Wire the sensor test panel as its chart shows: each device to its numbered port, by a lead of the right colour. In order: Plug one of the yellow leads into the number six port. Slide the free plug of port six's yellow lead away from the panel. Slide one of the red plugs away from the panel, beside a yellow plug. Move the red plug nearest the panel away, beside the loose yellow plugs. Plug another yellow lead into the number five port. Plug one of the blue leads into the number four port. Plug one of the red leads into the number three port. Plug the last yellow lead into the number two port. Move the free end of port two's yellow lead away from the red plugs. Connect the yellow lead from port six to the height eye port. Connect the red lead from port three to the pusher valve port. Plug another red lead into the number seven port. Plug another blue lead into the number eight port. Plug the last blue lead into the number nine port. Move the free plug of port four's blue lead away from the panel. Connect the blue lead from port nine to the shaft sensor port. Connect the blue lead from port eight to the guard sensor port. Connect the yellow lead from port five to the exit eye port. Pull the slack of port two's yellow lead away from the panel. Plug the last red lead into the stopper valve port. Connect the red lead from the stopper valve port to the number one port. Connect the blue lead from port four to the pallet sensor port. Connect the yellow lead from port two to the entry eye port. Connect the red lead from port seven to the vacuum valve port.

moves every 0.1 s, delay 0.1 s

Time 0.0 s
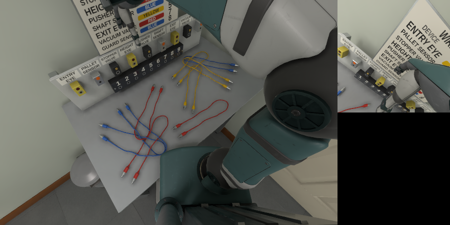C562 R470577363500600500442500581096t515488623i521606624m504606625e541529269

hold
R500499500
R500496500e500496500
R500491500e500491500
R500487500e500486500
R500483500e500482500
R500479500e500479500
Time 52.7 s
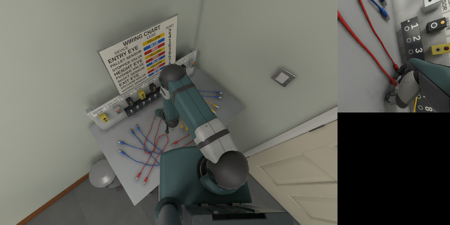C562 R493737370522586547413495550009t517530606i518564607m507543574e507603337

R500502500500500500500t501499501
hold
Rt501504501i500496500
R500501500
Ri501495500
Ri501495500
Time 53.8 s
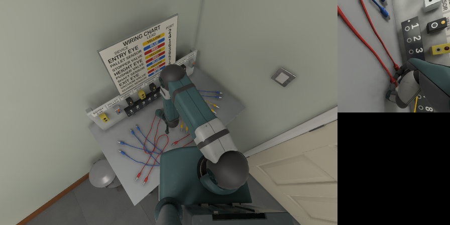C562 R493737370522586547413495550003t518534605i518559607m507543572e507603337

R500498500m500500497
R502496498501499500500m500500497
R506492492503498499500m500500497
R510491485505497498500
R513496480507495497500m500500497
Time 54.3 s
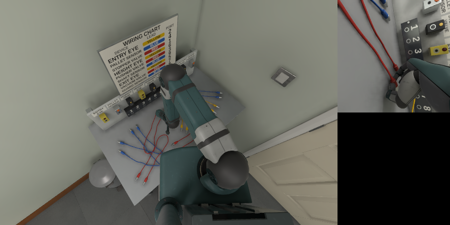C562 R494736369522585548413495549003t518534605i519559607m507544568e507602337

R514502478507495496500t500504499i501495498m500500497
R512507483505496497500t500505498i501494497
R507509491503498498500t500504499i501495498m500501498
R504507496502499499500t500503499i500496498
Rm500501499
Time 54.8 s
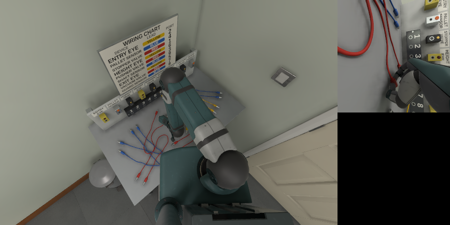C562 R500736360522578558409495542003t518534605i519559608m507544564e507608338

hold
hold
R500500500t500502499i501497498
Rt500501500i500499500
Rt500499500i500501500
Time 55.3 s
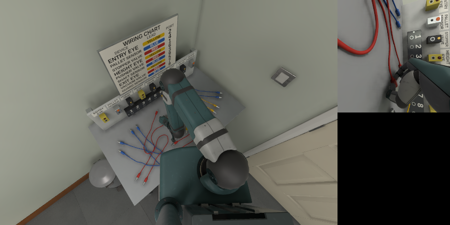C562 R500737360522577559409495541003t518534605i518560608m507545563e507609338

Rt500496501i500503500
Rt500495500i500505499
Rt499491501i498510499m500499505
Rt500490502i499507500m500499506
Rt499491501m500500506
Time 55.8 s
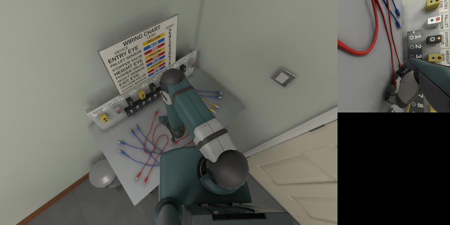C562 R500737360522577559409495541012t517528606i518566607m507544564e507609338

Rt500494500m500500506
Rm500500505
Rt501499500
Rt501501499
Rt501502499m499500501
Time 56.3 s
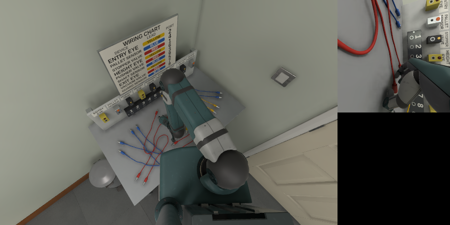C562 R500737360522577559409495541022t516520606i517570608m507544573e507609338

hold
Rt501502500m500500501
R500499500t500504501i500497500
R500494500t500504501
R499487501t500504501i500497500
R496479503498501501500t500499500i500499500
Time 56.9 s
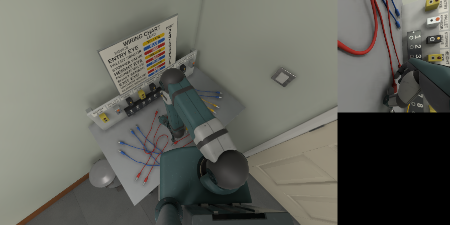C562 R500736360522577559409495541017t517524606i517568608m506544574e507608338

R492474506495503503500t500502499i501496499m500500498
R485473512491506507500t500500499i500499500m499500500
R478475517487510509500t500504499i501495498m500500498
R472484522484513511500t500501501i499502501m500500501
R469496523482514511500
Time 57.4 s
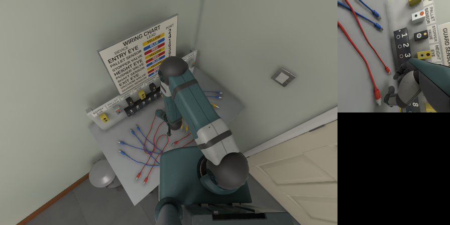C562 R494723364520586547414492550012t517527605i518564607m506544573e507590334

R472509520485513509500
R479517515489510507500i500501500
R488520508494506504500
R494518503497503502500
R498511500
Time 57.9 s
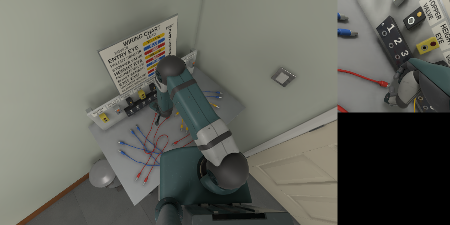C562 R482729373513597522427495568013t517527607i517567608m506544574e505591333

hold
hold
hold
R500500500506493496500
R500502499511486493500
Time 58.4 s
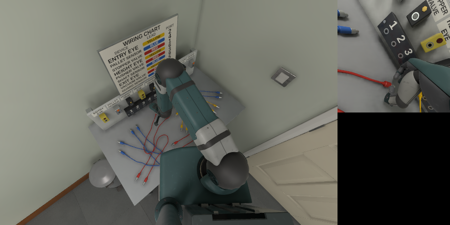C562 R481731373513597522427495568013t517527607i517567608m506544574e504594334

R499503499515483490500
R500504499515483490500
R500508499511488492500
R500511499506493496500
R500513499
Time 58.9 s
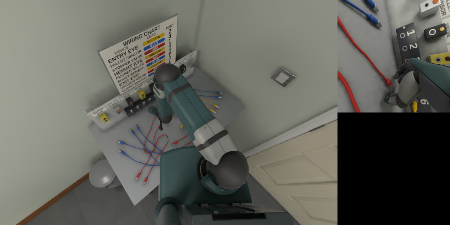C562 R481734373518586547411495544013t517527607i517567608m506544574e502599334

R500511500501499500500
R500506500
hold
R500502500
Rt502499501
Rt502504501i501495500
R500501500
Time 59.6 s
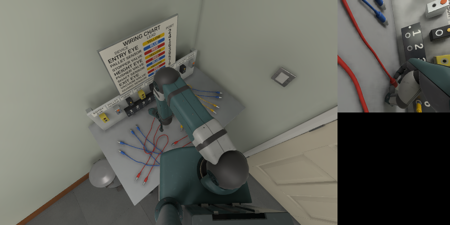C562 R481737374518585549410495543012t516528606i517566608m506544574e502604334

Ri500495500
R500501500t501503500i500495500
R500500500i500495500
Rt501502500i501495500
Rt501500499i501498498
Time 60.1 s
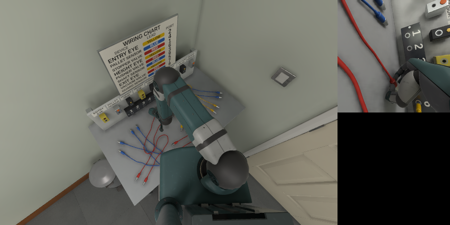C562 R481737373518585549410495543004t517532607i518559608m506544574e502603334

Rt501504497i501495496m500500497
Rt501508496i502492495
R501499500t500505498i501495497m500500497
R502497498t499501500i500497499m500500497
R505492496i500497498m500500497
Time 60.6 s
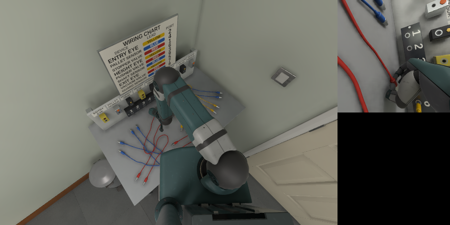C562 R481737373518585549410495543003t518534605i519559608m506544571e502603334

R508487493500501500500m500500497
R513485488m500500497
R518487483500502500500
R524491478500502500500t500501499i500496498m500500497
R528496474500503500500t500502498i500495497m500500497
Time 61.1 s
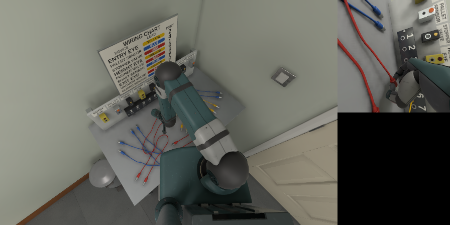C562 R488730367519585548411494545003t518533606i519559608m506544566e503597334

R529499473500503500500t500503498i501494497
R529502473500503500500t500504498i501493496m500501498
R529505474500503500500t500504498i502492496
R527507476500503500500t500505497i502491495
R521510482500503500500t500504498i501492496
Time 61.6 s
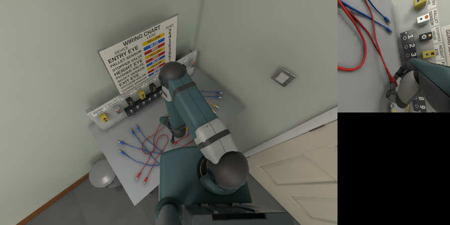C562 R503731352522585547414494550003t518534605i519559607m506545563e507600337

R515512487t499501500i500495498
R509512492500501499500t500499500i501496498
R506511495
R503507498500501500500
R501502500t500503499i501495498
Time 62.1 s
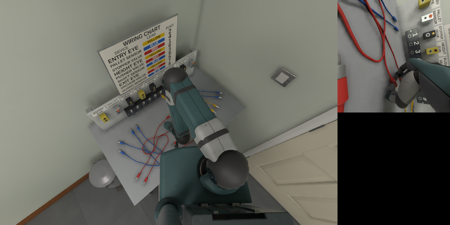C562 R509737346523585547415495552004t518533606i519558607m506545563e509608339

hold
hold
hold
Rt499501500i500497499
Rt500499500i500499500
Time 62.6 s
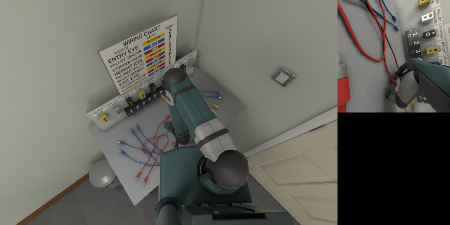C562 R509737346523585547415494553003t518533606i519559608m506545563e509609339

Rt500497500i500502500
Rt500495500i500504500
Rt499491501i499511499m500499503
Rt499491501m500499507
Rt499492502i499506500m500498507
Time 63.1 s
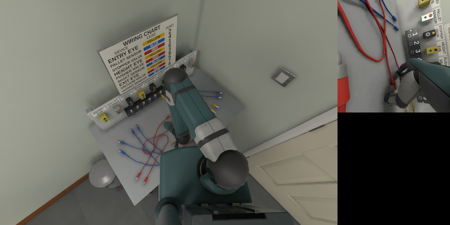C562 R509737347523585547415494553014t517526606i518566608m506544565e509609339

Rt499495500m500500506
Rm500500505
hold
hold
Rt501500500
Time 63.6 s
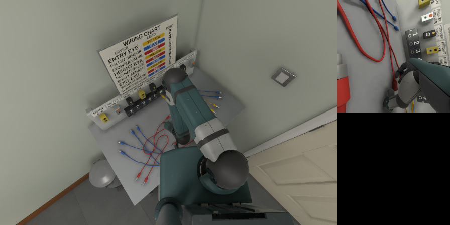C562 R509737346523585547415495553022t516520606i517570608m506543574e509609339

Rt501501500
Rt501502500
Rt501502500
R501496500t501505500i500497500
R501490500t501505500
R506483503499503500500t500501500i500499499
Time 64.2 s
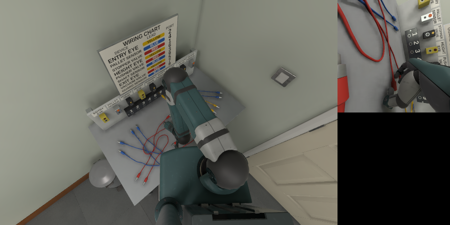C562 R509736346523585547415495553017t517524606i517568608m506543574e509608339

R514477507499507501500t500502499i500497498m500500499
R526475513498512502500t500502500i500499500m500500501
R538474519497517503500t500502500i500497500m500501500
R548476523497521504500i500501501m500500501
R555479526496524505500
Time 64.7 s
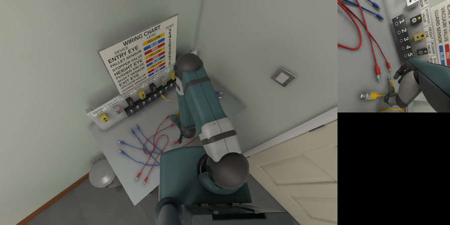C562 R522723352528588538428494569013t517527606i517565607m506544574e520595341

R559485528496525505500
R561490529497524505500
R562495529497524506500
R563498529498524506500
R564501529498522506500
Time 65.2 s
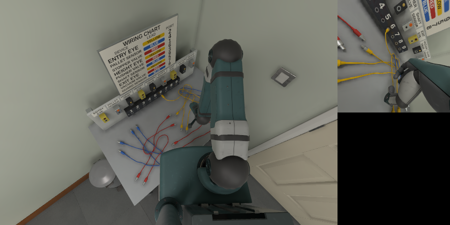C562 R549718365531593520461493592013t517527606i517567608m506543574e548582341

R564504529498521506500
R562508528498520506500
R560512527499518506500
R552516524500515505500
R541520519500512504500
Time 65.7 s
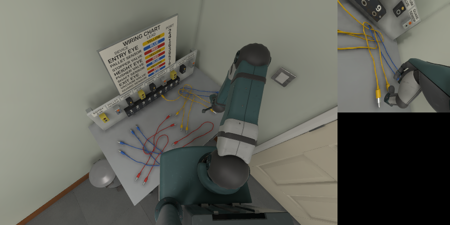C562 R584722381524597505502494600013t517527606i517567608m506543574e569583338

R529521512500508502500
R516520506500504501500
R507515503
hold
hold
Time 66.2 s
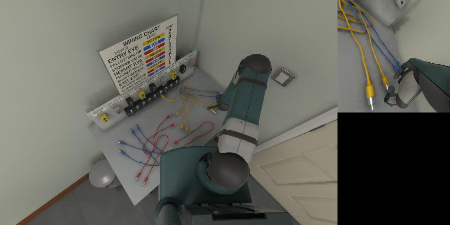C562 R594731386521598502513495599013t517527606i517567608m506543574e576594339

hold
R500500500
R499503502
R496507504500499500500
R494510506
R495512505501499500500
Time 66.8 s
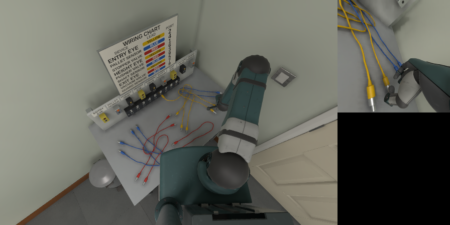C562 R594733387521598502512495599013t517527606i517567608m506543574e576596340

R497512504
R499511502500499500500
R500507502
hold
hold
